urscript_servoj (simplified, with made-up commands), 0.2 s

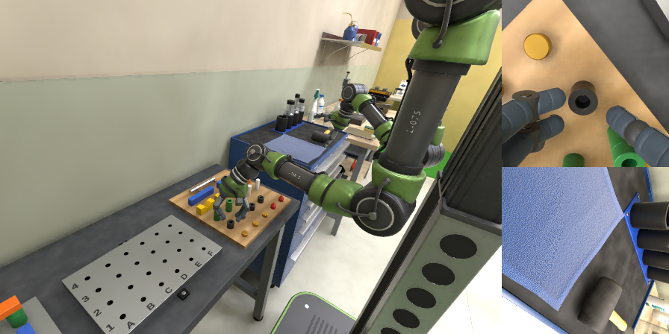R joints 30 -20 136 0 -108 0, 382 -395 1094, 65 -37 -67, 58 -34 74, 126, tips 0 -75 146, 12 74 147, -12 74 147. L joints -11 -10 101 -35 -69 -118, 440 212 912, 0 0 -100, 71 71 0, 31, tips 0 25 146, 12 -23 146, -12 -23 146. Torso joints 802. Base. Camera 80 728 1439, 45 -76 -47, -82 -56 11
right: servoj([0.5314, -0.3558, 2.3812, 0.0065, -1.8842, -0.0083])
right: rq_move(0)
right: set_thumb([0.000, -0.075, 0.146])
right: set_index([0.012, 0.074, 0.147])
right: set_middle([-0.012, 0.074, 0.147])
left: servoj([-0.1868, -0.1764, 1.7600, -0.6050, -1.2066, -2.0589])
left: rq_move(192)
left: set_thumb([0.000, 0.025, 0.146])
left: set_index([0.012, -0.023, 0.146])
left: set_middle([-0.012, -0.023, 0.146])
set_torso([0.802])
set_base([0.000, 0.000, 0.0000])

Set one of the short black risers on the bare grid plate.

left: servoj([-0.1853, -0.1716, 1.6993, -0.6183, -1.1596, -2.0252])
left: rq_move(191)
left: set_thumb([0.000, 0.025, 0.145])
left: set_index([0.012, -0.024, 0.146])
left: set_middle([-0.012, -0.024, 0.146])
set_base([0.000, 0.000, -0.0002])
